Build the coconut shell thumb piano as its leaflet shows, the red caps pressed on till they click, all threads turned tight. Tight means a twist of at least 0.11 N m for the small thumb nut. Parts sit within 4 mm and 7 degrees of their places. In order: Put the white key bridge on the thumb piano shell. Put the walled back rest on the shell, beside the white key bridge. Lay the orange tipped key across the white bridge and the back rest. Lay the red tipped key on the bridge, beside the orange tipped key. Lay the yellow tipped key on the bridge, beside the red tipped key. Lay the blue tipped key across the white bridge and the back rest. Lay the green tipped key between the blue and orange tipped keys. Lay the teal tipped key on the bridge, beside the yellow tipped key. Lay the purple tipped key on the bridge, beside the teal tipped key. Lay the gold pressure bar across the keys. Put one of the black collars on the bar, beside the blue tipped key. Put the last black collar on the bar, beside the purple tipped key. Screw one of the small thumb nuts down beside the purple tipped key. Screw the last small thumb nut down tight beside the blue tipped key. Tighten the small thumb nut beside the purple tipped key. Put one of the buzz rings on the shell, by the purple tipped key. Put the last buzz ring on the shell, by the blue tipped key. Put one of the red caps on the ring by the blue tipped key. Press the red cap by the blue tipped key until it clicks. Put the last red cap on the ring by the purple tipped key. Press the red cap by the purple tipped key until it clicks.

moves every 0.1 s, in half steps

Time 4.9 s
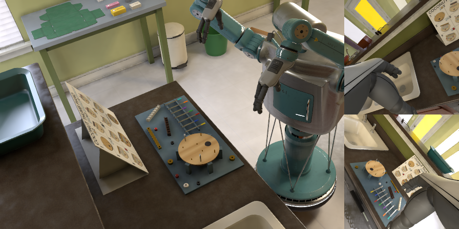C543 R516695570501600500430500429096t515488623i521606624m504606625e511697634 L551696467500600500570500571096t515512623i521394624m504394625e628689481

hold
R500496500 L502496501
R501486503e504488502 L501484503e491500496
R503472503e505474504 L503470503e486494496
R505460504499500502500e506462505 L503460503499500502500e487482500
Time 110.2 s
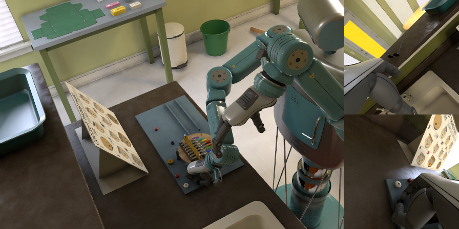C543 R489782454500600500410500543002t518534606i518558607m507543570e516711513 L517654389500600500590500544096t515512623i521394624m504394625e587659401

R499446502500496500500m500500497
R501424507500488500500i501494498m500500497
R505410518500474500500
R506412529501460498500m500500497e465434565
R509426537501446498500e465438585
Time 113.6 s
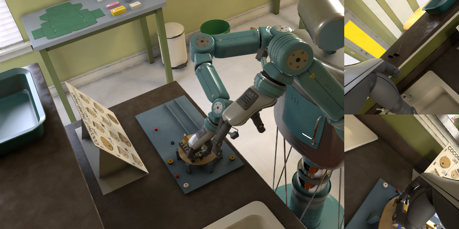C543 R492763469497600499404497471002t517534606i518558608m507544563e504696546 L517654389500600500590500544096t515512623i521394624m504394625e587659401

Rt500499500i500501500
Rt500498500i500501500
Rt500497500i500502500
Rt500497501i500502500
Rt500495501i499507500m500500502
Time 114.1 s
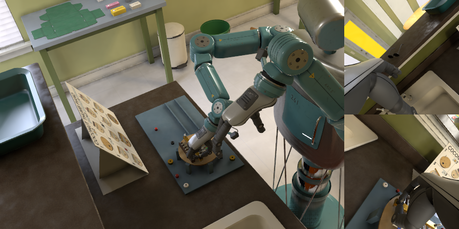C543 R492763469497600499404497471006t517531606i518560608m507544563e504696546 L517654389500600500590500544096t515512623i521394624m504394625e587659401

Rt500498500i499505500m500499506
Rm500500506
Rm500500506
R500496500m500500505
R500488500m500499504
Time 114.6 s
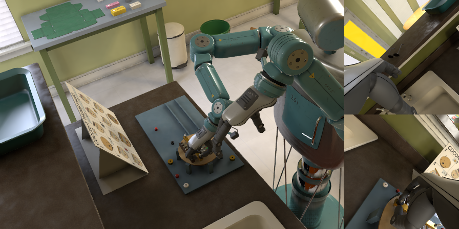C543 R492763469497600499404497471010t517529606i517565608m507544571e504696546 L517654389500600500590500544096t515512623i521394624m504394625e587659401

R499480502t500498500i500502500
R493472510
R483466523m500500501
R465470548
R451478568501500498500e502486576
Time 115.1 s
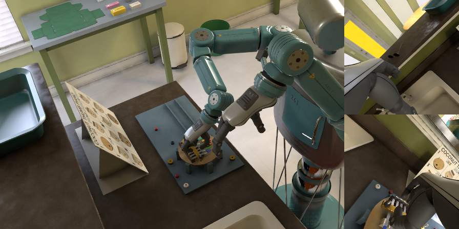C543 R489756474497600499404497471013t518527606i517567608m507543574e504692553 L517654389500600500590500544096t515512623i521394624m504394625e587659401

R443490579e507490580
R441498580501500498500e510498582
R441508580e514504579
R441516580501500498500
R441526579501500498500
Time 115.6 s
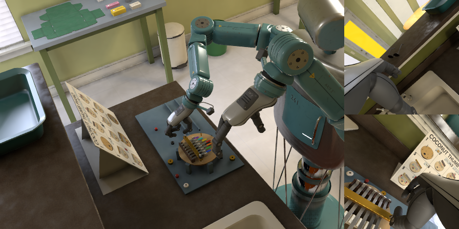C543 R473756495499600500404499471013t517527606i517567608m507543574e507692574 L517653389500600500590500544096t515512623i521394624m504394625e587659401

R447540572
R459556554
R475564535
R488558516
R496544505e498512495
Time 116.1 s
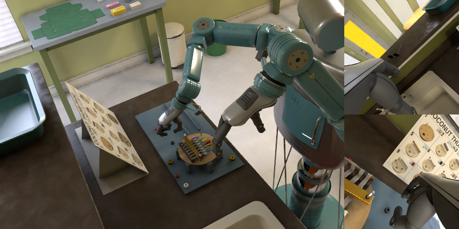C543 R464769507500600500404500471013t517527606i517567608m507543574e509699582 L517654389500600500590500544096t515512623i521394624m504394625e587659401

R500524500
R500506500500500500500
hold
R500500500
hold
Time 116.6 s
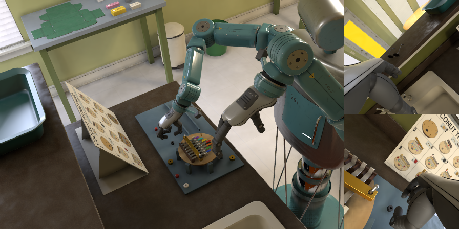C543 R464772508500600500404500471013t517527606i517567608m507543574e509700581 L517654389500600500590500544096t515512623i521394624m504394625e587659400

R502510501
R502528501
R501542503
R499544502500502500500
R500536500
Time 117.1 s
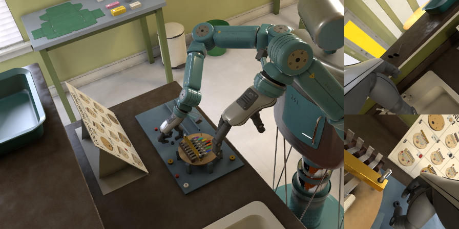C543 R464781508500600500404500472013t517527606i517567608m507543574e509704580 L517654389500600500590500544096t515512623i521394624m504394625e587659400

R501526498
R500516500
hold
hold
R502502501t500503500i500497500
Rt500505500i500495500
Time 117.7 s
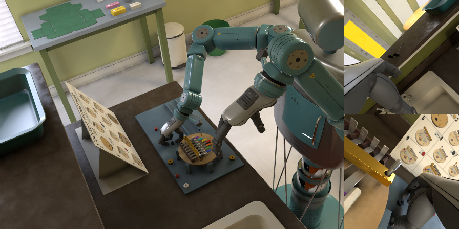C543 R464783508500600500404500472012t517527606i517566608m507543574e508706579 L517654389500600500590500544096t515512623i521394624m504394625e587659400

hold
Ri500495500
Rt500502500i500495500
hold
Rt500502500i500495500
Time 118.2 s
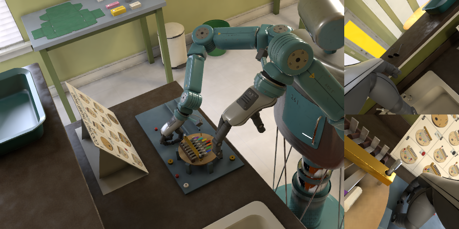C543 R464783508500600500404500472003t517532606i518559608m507543574e508706579 L517654389500600500590500544096t515512623i521394624m504394625e587659400

Rt500499500i500500501
Rt500501499i500499499m500500499
Rt501503498i501497498m500500497
R500500500t501505497i501496497
R500490500i501496498m500500497
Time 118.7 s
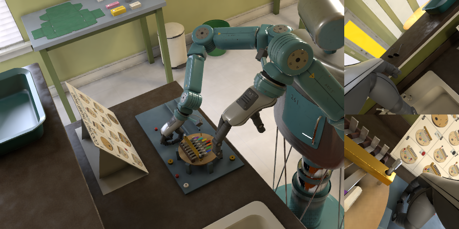C543 R464784508500600500404500472002t518534606i519558607m507543572e508706579 L517654389500600500590500544096t515512623i521394624m504394625e587659400

R500472500t500505498i501495498m500500497
R501446498i501494498m500500497e501472507
R505424494m500500497e502460510
R516410485t500504498m500500497e502456505
R529406476
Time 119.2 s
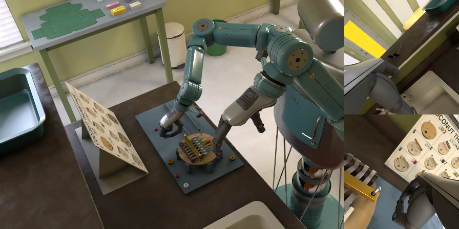C543 R466768507500600500404499472001t518534606i519558608m507543567e509698581 L517654389500600500590500544096t515512623i521394624m504394625e587659401

R548418463m500500497
R559438453
R552470456
R538494467m500501498
R521504483
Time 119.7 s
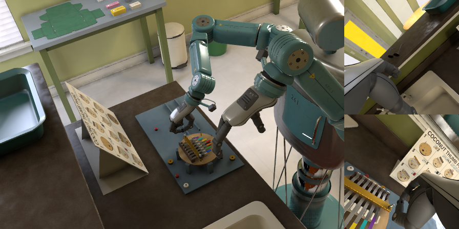C543 R478755497500600500404500472001t518534606i519557608m507544564e507693576 L517654389500600500590500544096t515512623i521394624m504394625e587659400

R507502494
Re500492500
hold
hold
hold
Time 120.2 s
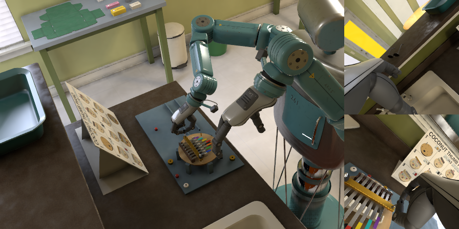C543 R479756496500600500404500472002t518534606i519557608m507544563e507692575 L517654389500600500590500544096t515512623i521394624m504394625e587659401

R499504502499500502500
R499508502497500505500
R500512500497500505500
R500512500498500504500
R500512500
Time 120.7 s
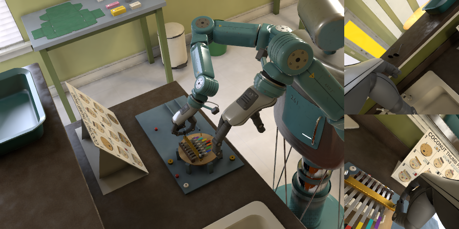C543 R479758496496600499404496472002t518534606i519557608m507544563e507693576 L517654389500600500590500544096t515512623i521394624m504394625e587659401

R500512500
R500512500
R500512500
R500512500
R500512500
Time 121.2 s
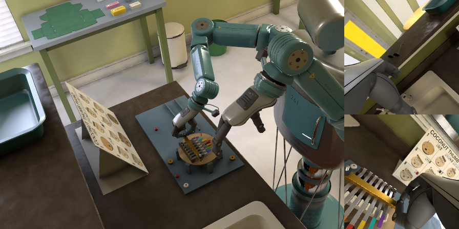C543 R479761496496600499404496472002t518534606i519557608m507544563e507695575 L517654389500600500590500544096t515512623i521394624m504394625e587659401

R500512500
R500510500
hold
hold
hold
Rt500502499i500496498
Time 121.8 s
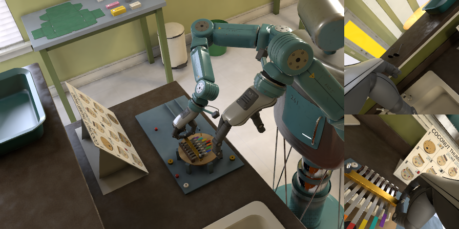C543 R479763496496600499404496472002t518534606i519557608m507544563e507696575 L517654389500600500590500544096t515512623i521394624m504394625e587659401

Rt500501500i500499500
Rt500499500i500501500
Rt500498500i500502500
Rt500497500i500502500
Rt500497500i500503500
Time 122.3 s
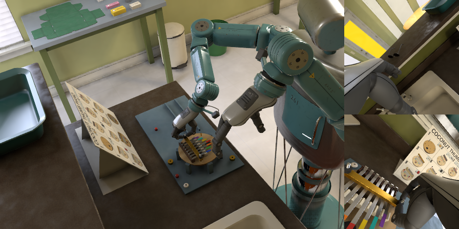C543 R479763496496600499404496472006t518531606i518560608m507544563e507696575 L517654389500600500590500544096t515512623i521394624m504394625e587659401

Rt500496500i500506500m500499503
Rt500498500i499505500m500500506
Rm500500506
Rm500500506
R500496500m499500505
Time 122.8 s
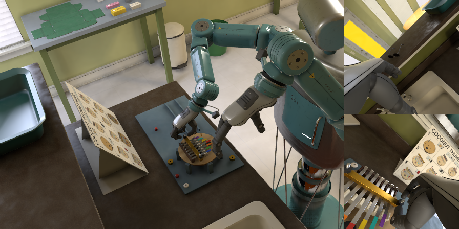C543 R479763496496600499404496472010t518529606i518565608m507544571e507696575 L517654389500600500590500544096t515512623i521394624m504394625e587659401

R500486500m499500504
R501476498500498500500m500500503
R499464497500494500500
R495460496500488500500m500500501
R491466491500478500500e506478511
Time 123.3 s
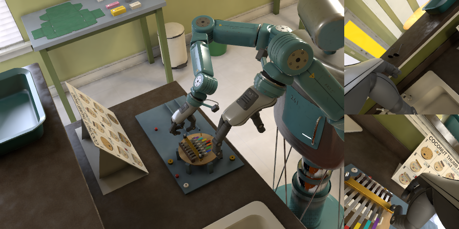C543 R478755495496600498406496466011t518529606i517565608m506543574e508693577 L517654389500600500590500544096t515512623i521394624m504394625e587659401

R487476490501472498500
R484486488501470498500
R485492489500472500500
R489498490500476500500
R494502495500484500500
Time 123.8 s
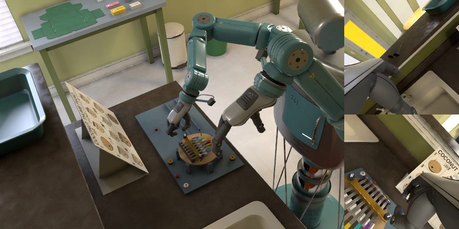C543 R475752492498600498417497444011t518529606i517565608m506543574e508691579 L517654389500600500590500544096t515512623i521394624m504394625e587659401

hold
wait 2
Rt500500501i500500501
Rt500495507i499507508m500501507
Rt500482516i499520516m499507527
Rt500469517i501532515m498532546
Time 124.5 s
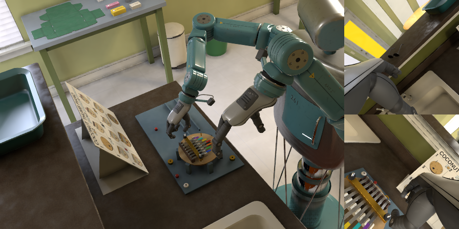C543 R475753492498600498418497443030t518518618i516580622m505545592e509691579 L517654389500600500590500544096t515512623i521394624m504394625e587659401

Rt501467509i506530507m499553542
Rt498476501i505516501m501550523
Rt497488498i505508498m502534504
Ri503503499m502516499
hold
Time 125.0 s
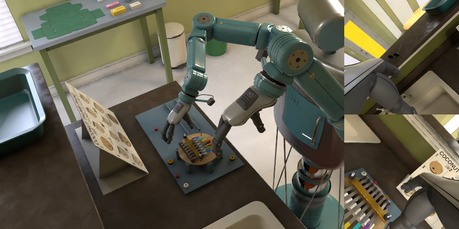C543 R475753492498600498418497443096t515488623i523603625m506605625e509691579 L517654389500600500590500544096t515512623i521394624m504394625e587659401

Rm500503500
hold
hold
R501486498t500508501i500497500m500496500
R499474497500498500500t500514501i500492500m500490500
R494474495500488500500t500516501i500490500m500487500
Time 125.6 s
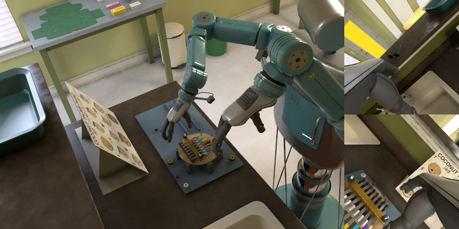C543 R475749492498600498419497442085t515498624i523597627m506599625e509690579 L517654389500600500590500544096t515512623i521394624m504394625e587659401

R487484490501474498500t500513500i500493499m500487500
R481494484501458498500t500513500i500492499m500487500
R475502477503444499500t500514500i500489500m500488500
R472510476503438499500t500514500i500488500m500488500
R472518474501438498500t500511500i500488500m500488500
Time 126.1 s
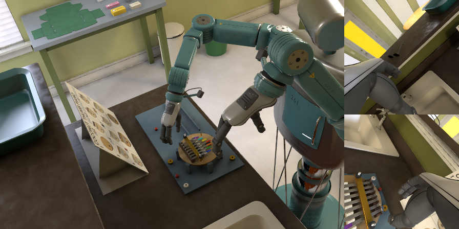C543 R469749487500600499451499413047t515518624i523581626m506580625e508691576 L517654389500600500590500544096t515512623i521394624m504394625e587659401

R472528474500438500500t500508500i500488500m500488500
R472540476502438501500t500501500i500490500m500495500
R474558479502444501500t500502500i500495500m500495500
R480572482502454501500i500499500m500499500e493550439
R488566488499470502500t501510498i500496499m500494499e498538457
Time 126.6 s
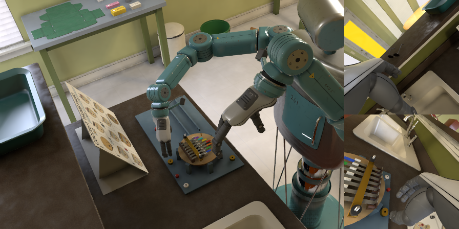C543 R463763481501600500497500400031t515524624i523570625m506570625e504704562 L517654389500600500590500544096t515512623i521394624m504394625e587659401

R495548496499486502500t500501500i500499500m500499500
R498526499t500508498i500494499m500495499
Rt499496501i500501501m500502501
hold
Ri500503500
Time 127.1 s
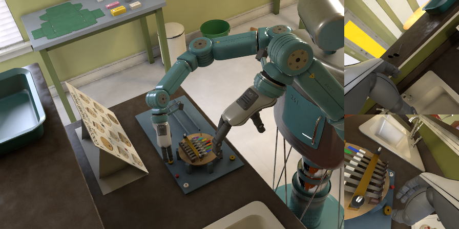C543 R462768481500600500500500400028t515526624i523569626m506569625e504707559 L517654389500600500590500544096t515512623i521394624m504394625e587659401

Rm500501500
R501508503
R500526504
R500540504
R499544502
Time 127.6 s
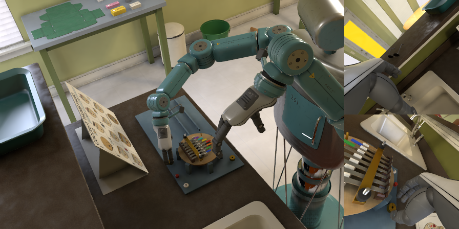C543 R462773482500600500500500400030t515524624i523569625m506569625e504710559 L517654389500600500590500544096t515512623i521394624m504394625e587659401

R500536500
R500528500
R500518500
hold
hold
Rt500504500i500498500m500497500
